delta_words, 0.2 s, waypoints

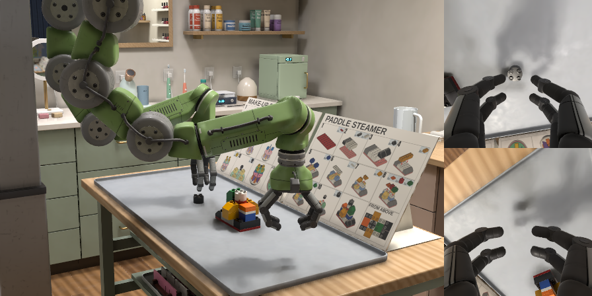R 154 449 1207, 0 100 0, -100 0 -1, 41, tips 18 -29 131, 18 29 130, -18 28 130, -18 -28 131. L -54 468 1634, 0 100 1, -26 -1 97, 42, tips 18 29 147, 18 -29 147, -18 -29 147, -18 29 147. Base. Camera 1348, 0 21 98, 100 0 0

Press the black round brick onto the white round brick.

R right 0 close 1t500500500i500500500m500500500r500500500 L right 5 down 2 near 7 tipaway 0 open 1t500500500i500500500m500500500r500500500 B500500500
